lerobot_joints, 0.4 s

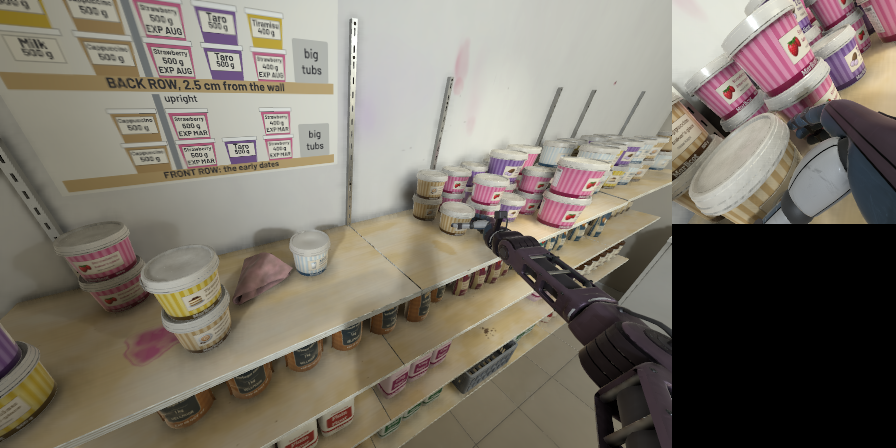R joints 67 62 -60 53 67 -11 92, 677 -528 1367, 90 39 -21, 40 -92 0, 81, tips 13 -16 101, 18 94 102, 3 95 103, -11 95 100, -24 92 83. Torso joints 938. Base. Head -11 28. Camera 142 -21 1687, 87 -17 -47, -19 -98 0
{"j1.pos": 67.0, "j2.pos": 62.5, "j3.pos": -60.2, "j4.pos": 53.1, "j5.pos": 67.4, "j6.pos": -10.7, "j7.pos": 91.7, "grip.pos": 100, "thumb_x.pos": 12.8, "thumb_y.pos": -15.7, "thumb_z.pos": 100.5, "index_x.pos": 17.6, "index_y.pos": 94.3, "index_z.pos": 101.6, "middle_x.pos": 2.8, "middle_y.pos": 94.7, "middle_z.pos": 103.0, "ring_x.pos": -10.8, "ring_y.pos": 95.2, "ring_z.pos": 99.7, "little_x.pos": -23.6, "little_y.pos": 92.4, "little_z.pos": 82.6, "t1.pos": 937.9, "forward.pos": 0.0, "left.pos": 0.0, "turn_left.pos": 0.0, "pan.pos": -11.0, "tilt.pos": 28.0}

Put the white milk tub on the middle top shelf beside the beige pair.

{"j1.pos": 44.7, "j2.pos": 74.0, "j3.pos": -38.4, "j4.pos": 81.1, "j5.pos": 29.3, "j6.pos": -23.4, "j7.pos": 130.2, "grip.pos": 100, "thumb_x.pos": 12.5, "thumb_y.pos": -15.4, "thumb_z.pos": 100.8, "index_x.pos": 17.2, "index_y.pos": 94.8, "index_z.pos": 101.5, "middle_x.pos": 2.8, "middle_y.pos": 94.7, "middle_z.pos": 103.1, "ring_x.pos": -10.7, "ring_y.pos": 95.3, "ring_z.pos": 99.7, "little_x.pos": -23.7, "little_y.pos": 92.4, "little_z.pos": 82.8, "t1.pos": 938.4, "forward.pos": -0.2, "left.pos": 0.1, "turn_left.pos": 0.0, "pan.pos": -10.8, "tilt.pos": 27.9}
